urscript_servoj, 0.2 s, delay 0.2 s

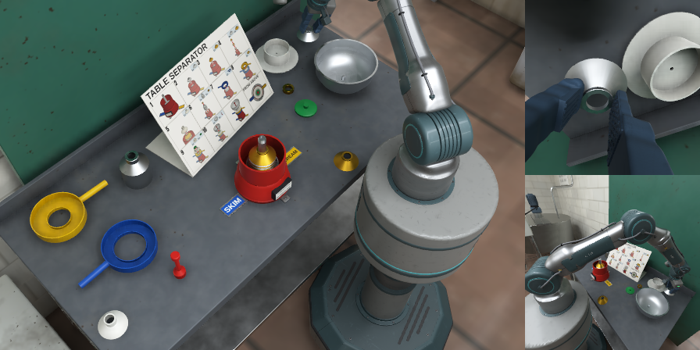R joints 42 57 75 18 34 -4, 602 -465 99, 31 -5 -95, 76 62 21, 32. Torso joints 223. Base. Camera -31 943 1442, 28 -49 -82, -87 -49 0
servoj([0.7412, 0.9930, 1.3047, 0.3091, 0.5974, -0.0659])
rq_move(165)
set_torso([0.223])
set_base([0.000, 0.000, 0.0000])

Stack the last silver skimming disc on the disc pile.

servoj([0.6395, 0.7593, 1.6255, 0.2317, 0.4811, 0.2069])
rq_move(176)
set_base([0.000, 0.000, -0.0002])
